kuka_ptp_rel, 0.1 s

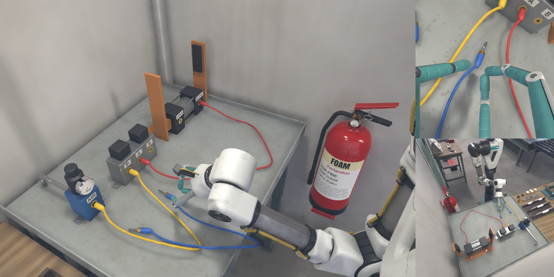R joints -2 -8 -26 119 -33 -86 111, 531 -129 74, 64 -18 -75, -13 -98 12, 17, tips 0 -31 199, 6 3 200, -5 3 199. Torso joints 448. Base. Camera 162 332 763, 39 -65 -65, -87 -50 -2

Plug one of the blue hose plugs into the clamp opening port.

PTP_REL {A1 -0.34, A2 1.02, A3 0.47, A4 -1.01, A5 0.87, A6 2.93, A7 0.19}
GRIP(16.5)
